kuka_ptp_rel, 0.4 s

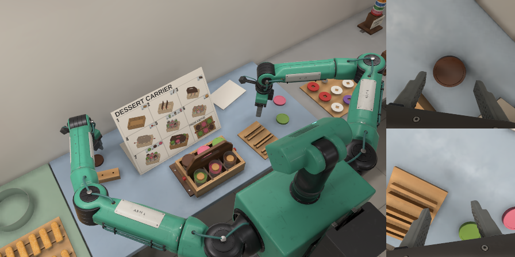R joints 98 57 -104 111 -88 82 9, 541 -288 91, 0 0 -100, 71 -71 0, 62. L joints 90 41 -102 58 -83 80 -134, 748 416 50, 1 0 -100, 51 -86 1, 73. Torso joints 563. Base. Camera -158 456 1280, 52 -30 -80, -53 -84 -3

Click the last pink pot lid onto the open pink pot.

R: PTP_REL {A1 -0.96, A2 6.24, A3 -1.43, A4 -7.16, A5 -0.16, A6 -0.54, A7 -40.76}
L: PTP_REL {A1 -0.04, A2 -0.04, A3 0.00, A4 -0.07, A5 0.00, A6 -0.02, A7 -0.03}
